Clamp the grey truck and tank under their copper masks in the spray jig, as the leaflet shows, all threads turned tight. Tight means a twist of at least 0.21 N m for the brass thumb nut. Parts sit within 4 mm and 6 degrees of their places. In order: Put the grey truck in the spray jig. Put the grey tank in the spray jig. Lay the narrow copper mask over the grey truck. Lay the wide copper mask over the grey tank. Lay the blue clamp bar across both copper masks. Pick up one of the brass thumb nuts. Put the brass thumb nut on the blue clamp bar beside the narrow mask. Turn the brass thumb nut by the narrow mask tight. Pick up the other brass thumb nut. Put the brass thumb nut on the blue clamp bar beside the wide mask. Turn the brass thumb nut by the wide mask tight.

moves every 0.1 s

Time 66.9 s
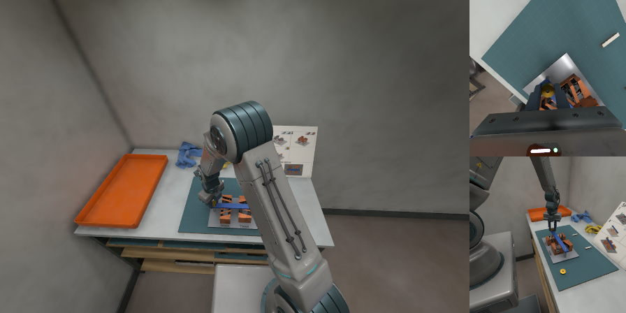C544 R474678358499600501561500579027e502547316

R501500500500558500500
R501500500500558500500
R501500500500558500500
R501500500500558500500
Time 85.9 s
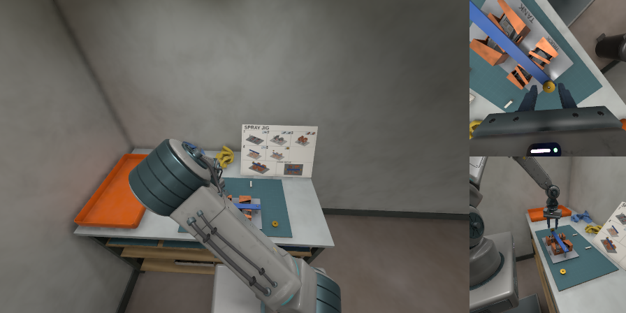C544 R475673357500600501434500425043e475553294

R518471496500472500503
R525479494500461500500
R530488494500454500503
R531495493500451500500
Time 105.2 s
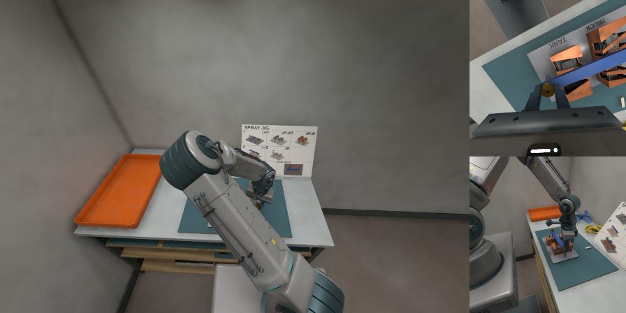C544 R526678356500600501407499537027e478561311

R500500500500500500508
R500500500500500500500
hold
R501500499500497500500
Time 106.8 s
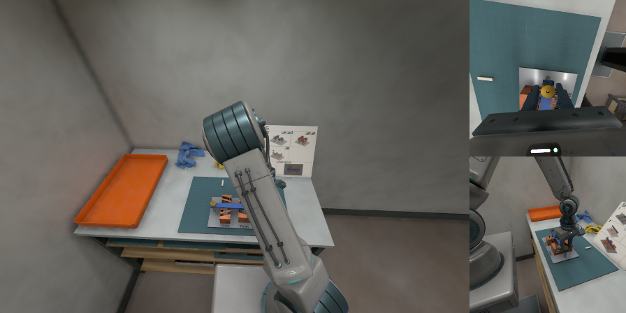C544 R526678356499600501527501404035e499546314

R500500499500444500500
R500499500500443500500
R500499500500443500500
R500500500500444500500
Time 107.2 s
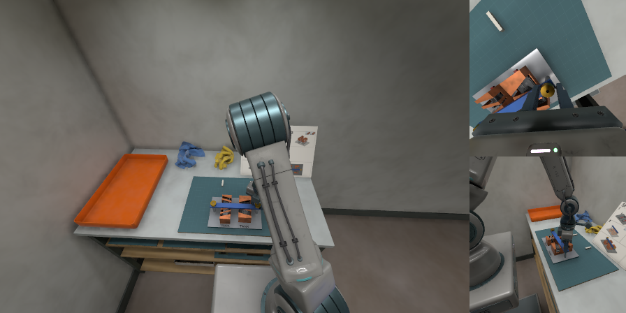C544 R526678356500600501585501448035e510543315

R500500500500444500500
R500500500500444500500
R500500500500444500500
R500500500500444500500e516497503
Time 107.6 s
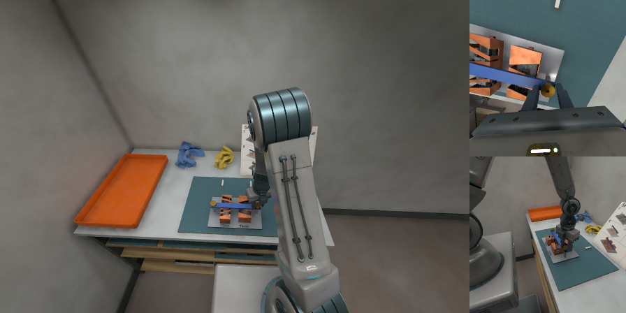C544 R526678356500600501595500530035e519541316

R500500500500444500500
R500500500500444500500
R501500500500444500500
R501500500500444500500
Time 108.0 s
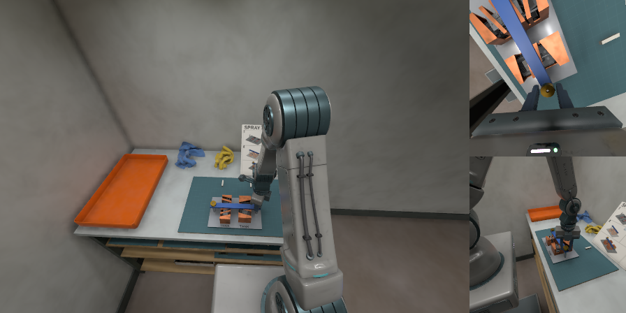C544 R526678356500600501540500592035e527540318

R500500500500444500500
R500500500500444500500
R500500500500444500500
R500500500500444500500e515500501
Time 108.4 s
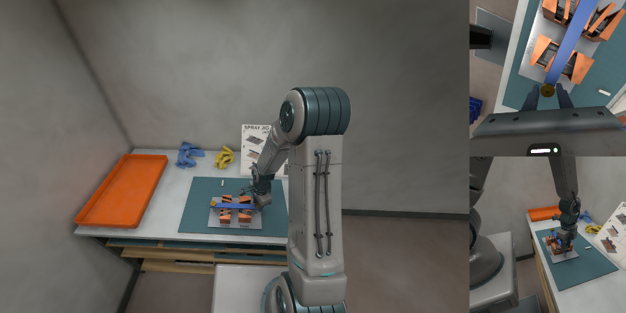C544 R526678356500600501457500590035e535540319

R500500500500448500500
R500500499500455500500
R500500499500468501500
R500500500500480501481
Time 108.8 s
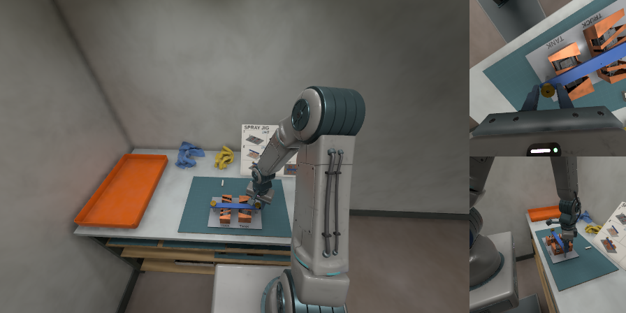C544 R526678356500600501410499544035e541540319

R500500500500491500500
hold
R500500500500500500500
R500500500500502500500
R500500500500515500500
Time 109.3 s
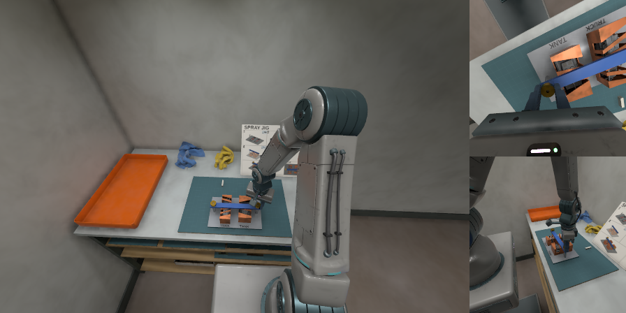C544 R526678356500600501407499537027e542540320

R500500500500530500500
R500500500500544500500
R500500500500554500500
R500500500500558500500e478499498
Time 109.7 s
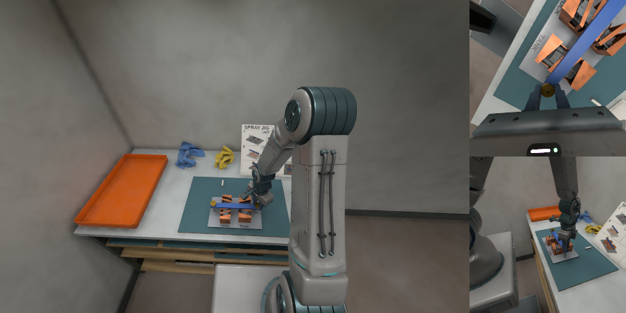C544 R526678356500600501446499584027e536540319

R500500500500558500500
R500500500499558500500
R500500500499558500500
R500500500500558500500
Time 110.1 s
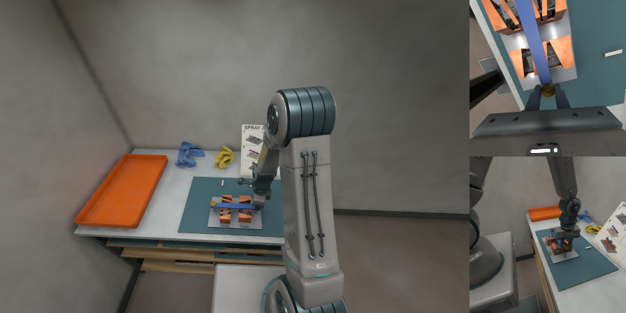C544 R526678356500600501521499598027e528540318

R500500500500558500500
R500500500500558500500
R500500500500558500500e477503497
R500500500500558500500
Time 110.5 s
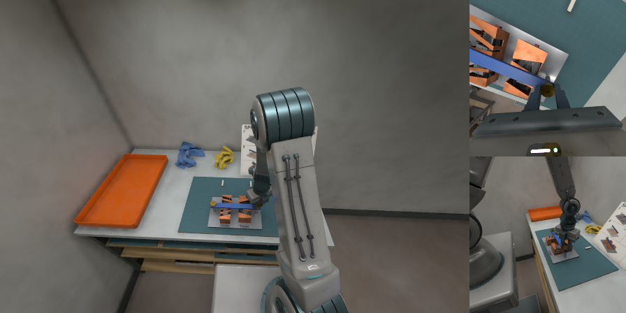C544 R526678356500600501593500536027e519541317

R500500500500558500500
R500500500500558500500
R500500500500558500500
R500500500500558500500
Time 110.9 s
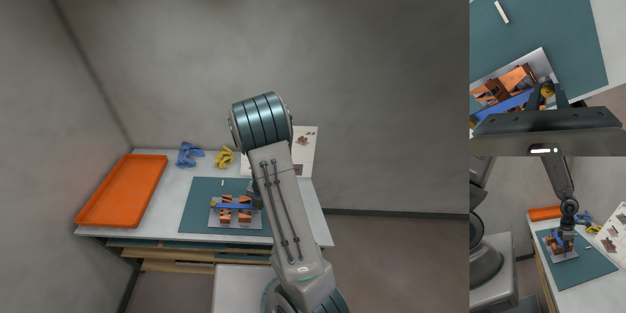C544 R526678356500600501587500451027e510543315

R500500500500558500500e476508497
R500500500500558500500
R500500500500559500500
R501500500500559500500e475512496
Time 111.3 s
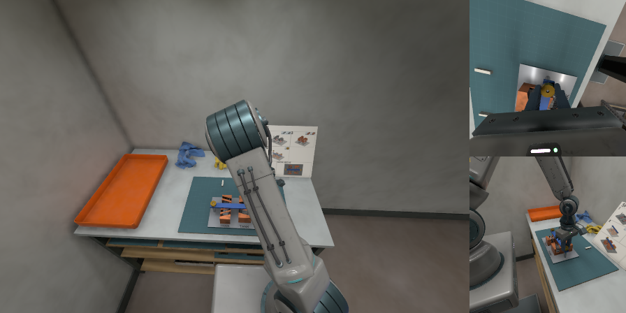C544 R526678356500600501517501401027e500547314

R501500500500558500500
R501500500500558500500
R500500500500558500500
R500500500500558500500e477515497
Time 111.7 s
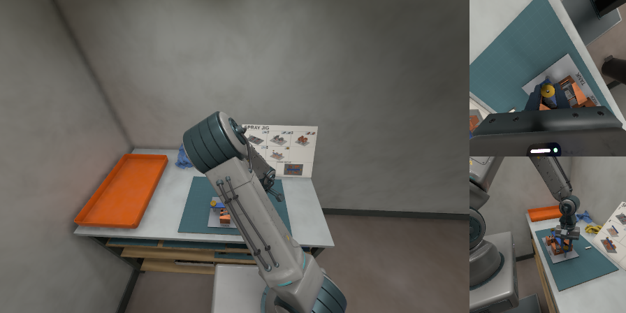C544 R526678356499600501435500424027e490552312

R500500500500559500500
R500500500500559500500
R500500500500557500500
R500500500500548500500e483514497
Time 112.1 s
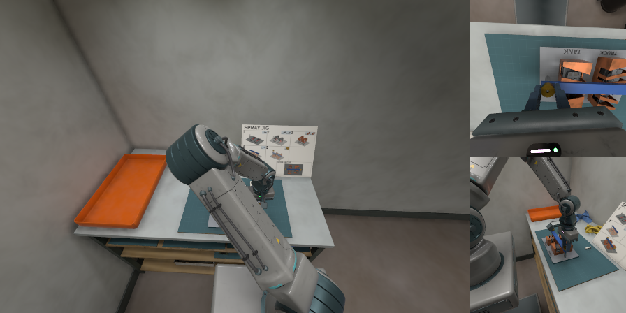C544 R526678356499600501400499501027e481558311

R500500500500537500500
R500500500500521500500
hold
R500500500500501500500
